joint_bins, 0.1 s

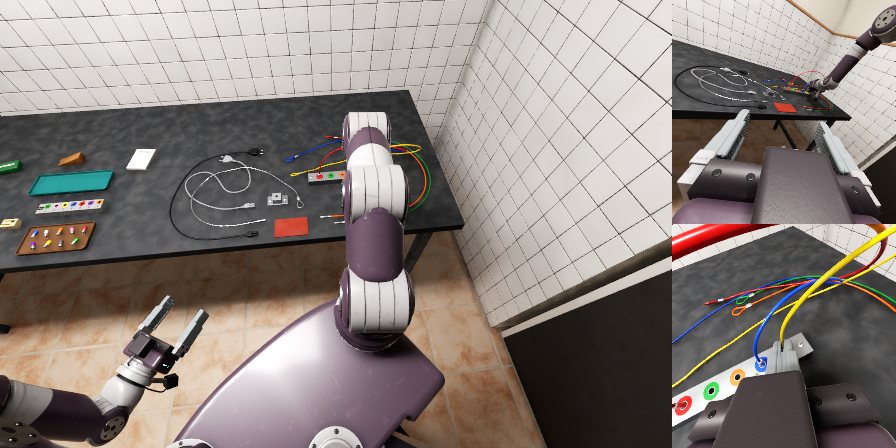R joints 41 56 30 82 18 -44 -6, 457 -598 59, 46 -70 -55, -82 -57 2, 2. L joints 26 43 49 104 -89 -86 -5, 361 86 160, 43 -90 -7, -88 -44 19, 94. Torso joints 768. Camera -6 -47 810, 40 -36 -84, -66 -75 0

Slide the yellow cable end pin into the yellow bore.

128 130 128 126 128 127 128 1 128 128 128 128 128 128 128 255 128
